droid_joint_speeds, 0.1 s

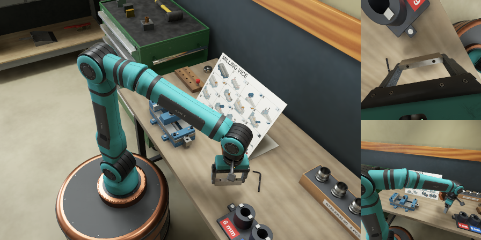R joints 59 -3 110 0 74 -122, 344 -474 902, 0 0 -100, -89 46 0, 100. Camera -142 -941 1842, 36 62 -70, 87 -50 1

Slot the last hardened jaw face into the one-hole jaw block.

[-0.27, -0.38, 0.18, 0.00, 0.21, 0.27, 0.18]
